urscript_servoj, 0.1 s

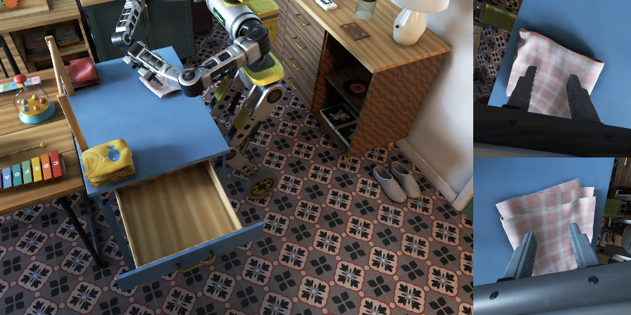R joints 91 26 -104 83 -69 98 129, 405 -141 857, -45 -12 -88, -85 -24 47, 42. L joints 75 10 -81 80 102 -95 -4, 372 -31 857, -44 -13 -89, 85 25 -46, 40. Torso joints 354. Base. Camera 680 1362 1949, -28 -59 -76, -90 43 0
servoj([1.5892, 0.4603, -1.8186, 1.4437, -1.2094, 1.7071, 2.2537]) # right
rq_move(157) # right
servoj([1.3073, 0.1784, -1.4196, 1.3914, 1.7719, -1.6635, -0.0678]) # left
rq_move(163) # left
set_torso([0.354])
set_base([0.000, 0.000, 0.0000])

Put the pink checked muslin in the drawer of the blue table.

servoj([1.5594, 0.3580, -1.8275, 1.2500, -1.2043, 1.7609, 2.1628]) # right
servoj([1.3009, 0.1469, -1.4150, 1.2348, 1.7898, -1.6990, -0.1857]) # left
set_base([0.000, 0.000, 0.0003])
